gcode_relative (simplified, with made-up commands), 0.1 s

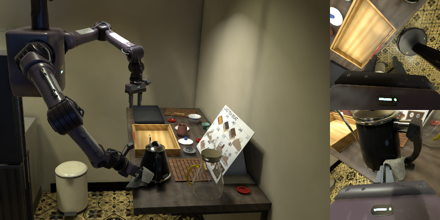R 489 -142 909, 68 46 -58, 57 -82 1, 4. L 473 224 1117, 0 0 -100, -80 -60 0, 46. Base. Camera 387 -1444 1640, 14 94 -31, 99 -13 6

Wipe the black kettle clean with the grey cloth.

T1 G91 G1 X2.2 Y-0.3 Z5.6 A0.2 B-0.1 C0.5 S5.6
